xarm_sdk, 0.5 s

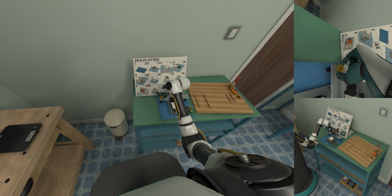R 539 -265 82, 19 -16 -97, 65 76 0, 9, tips 15 30 125, 15 65 126, 6 44 67, -10 41 60, -22 40 54. Base. Head -15 48. Camera 82 -24 655, 62 -17 -76, -26 -97 1
arm.set_servo_cartesian([539.2, -265.2, 81.6, 179.7, 14.6, 139.5])
arm.set_gripper_position(83)
arm.move_thumb(15.2, 29.9, 124.6)
arm.move_index(15.5, 64.6, 126.0)
arm.move_middle(6.4, 43.9, 66.8)
arm.move_ring(-10.0, 41.2, 59.8)
arm.move_little(-21.8, 39.9, 54.3)
base.move(0.0, 0.0, 0.0)
head.move(-14.9, 48.0)

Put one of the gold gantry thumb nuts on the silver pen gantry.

arm.set_servo_cartesian([539.8, -264.8, 79.4, 179.7, 14.6, 139.5])
arm.set_gripper_position(140)
arm.move_thumb(11.2, 25.8, 124.6)
arm.move_index(19.5, 68.6, 125.9)
arm.move_middle(6.4, 43.9, 69.8)
arm.move_ring(-10.0, 41.1, 63.6)
arm.move_little(-21.8, 39.9, 57.6)
base.move(0.0, 0.1, 0.0)
